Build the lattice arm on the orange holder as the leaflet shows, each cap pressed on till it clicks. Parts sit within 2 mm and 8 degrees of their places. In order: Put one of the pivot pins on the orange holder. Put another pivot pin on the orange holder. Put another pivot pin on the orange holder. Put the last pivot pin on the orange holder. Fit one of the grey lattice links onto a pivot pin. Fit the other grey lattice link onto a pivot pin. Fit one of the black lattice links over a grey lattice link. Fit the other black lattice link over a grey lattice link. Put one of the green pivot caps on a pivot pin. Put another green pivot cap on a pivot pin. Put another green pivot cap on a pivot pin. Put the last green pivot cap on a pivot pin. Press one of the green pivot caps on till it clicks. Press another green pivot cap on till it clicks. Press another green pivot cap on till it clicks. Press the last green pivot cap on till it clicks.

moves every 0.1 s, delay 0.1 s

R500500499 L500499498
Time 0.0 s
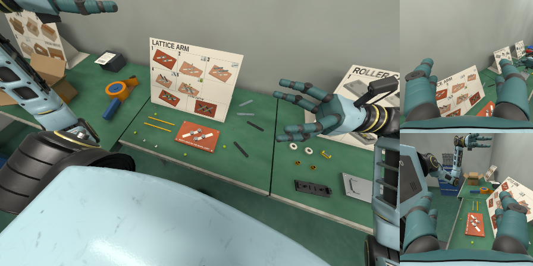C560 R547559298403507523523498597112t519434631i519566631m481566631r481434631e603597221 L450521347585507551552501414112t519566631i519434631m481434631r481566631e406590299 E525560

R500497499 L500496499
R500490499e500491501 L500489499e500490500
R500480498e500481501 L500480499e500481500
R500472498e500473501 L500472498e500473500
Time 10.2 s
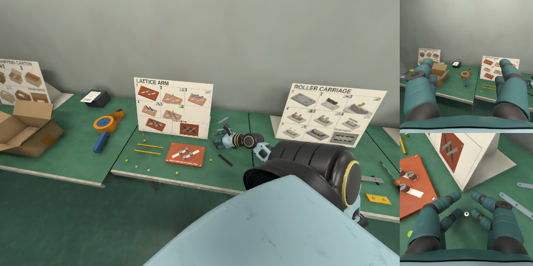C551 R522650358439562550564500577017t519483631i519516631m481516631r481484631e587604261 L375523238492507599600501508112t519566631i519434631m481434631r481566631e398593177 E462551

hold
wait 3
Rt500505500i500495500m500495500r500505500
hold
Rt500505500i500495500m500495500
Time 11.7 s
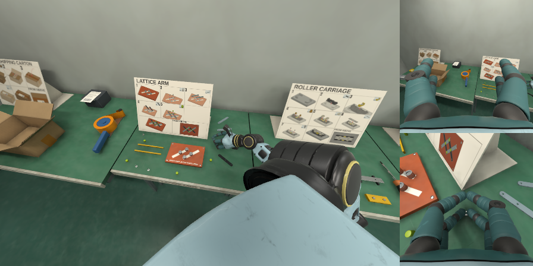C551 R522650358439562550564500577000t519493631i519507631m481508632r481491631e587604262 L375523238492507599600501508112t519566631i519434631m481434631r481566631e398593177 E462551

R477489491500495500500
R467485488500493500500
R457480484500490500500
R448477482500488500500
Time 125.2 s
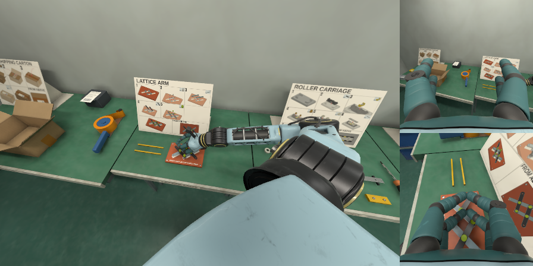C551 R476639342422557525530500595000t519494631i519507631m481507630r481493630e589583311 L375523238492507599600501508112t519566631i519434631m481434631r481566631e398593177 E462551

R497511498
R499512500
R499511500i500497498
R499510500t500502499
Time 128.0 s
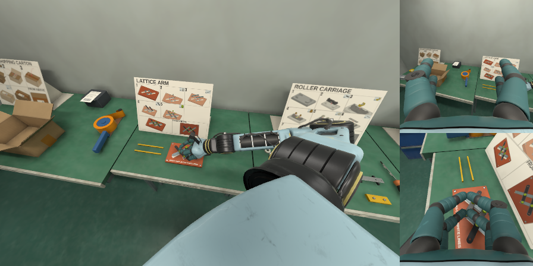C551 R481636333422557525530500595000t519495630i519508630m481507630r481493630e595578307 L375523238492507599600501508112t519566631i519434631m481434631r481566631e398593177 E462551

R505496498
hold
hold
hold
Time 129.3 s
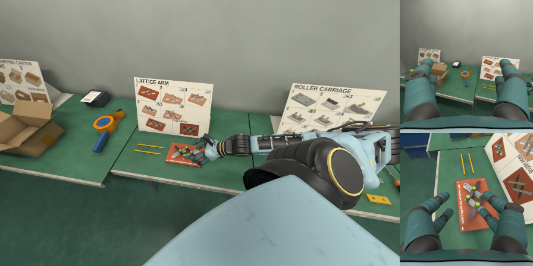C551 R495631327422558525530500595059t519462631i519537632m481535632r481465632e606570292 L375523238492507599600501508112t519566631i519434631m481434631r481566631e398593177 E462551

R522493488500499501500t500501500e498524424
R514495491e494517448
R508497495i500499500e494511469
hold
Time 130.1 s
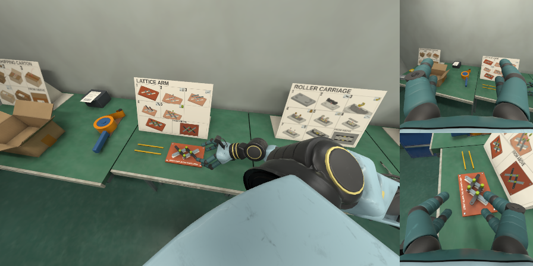C551 R504629323422557525530500595059t519462631i519537631m481537631r481463631e605580263 L375523238492507599600501508112t519566631i519434631m481434631r481566631e398593177 E462551

hold
hold
hold
hold
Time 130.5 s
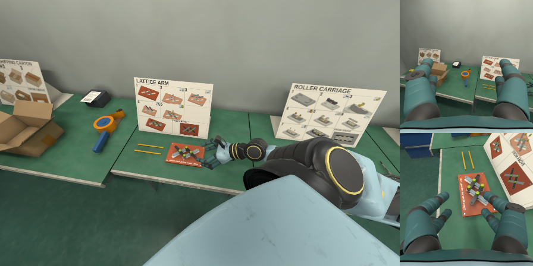C551 R504629323422557525530500595059t519462631i519537631m481537631r481463631e605580263 L375523238492507599600501508112t519566631i519434631m481434631r481566631e398593177 E462551

hold
hold
hold
hold
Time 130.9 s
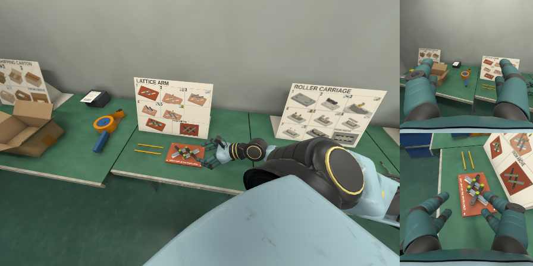C551 R504629323422557525530500595059t519462631i519537631m481537631r481463631e605580263 L375523238492507599600501508112t519566631i519434631m481434631r481566631e398593177 E462551

done
